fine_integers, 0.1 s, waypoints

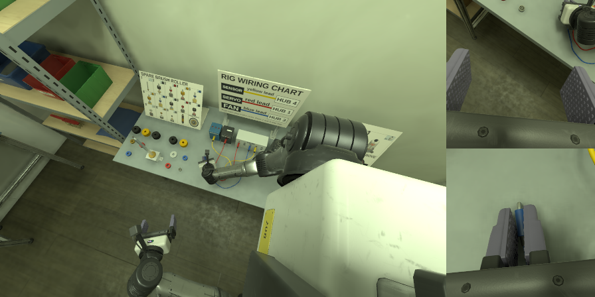R 384 -356 23, 46 -65 -60, -82 -57 0, 11. L 398 23 314, 35 -71 -62, -89 -45 1, 94. Base. Camera 177 -57 963, 12 -39 -91, -96 -29 0
38446,-35594,2302,22094,-11603,11038,1056,39812,2274,31372,21052,-12902,10189,9400,0,0,0

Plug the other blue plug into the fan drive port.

34623,-36768,7302,21187,-12592,10633,0,39811,2276,31372,21052,-12903,10188,9400,-17,-1,-1
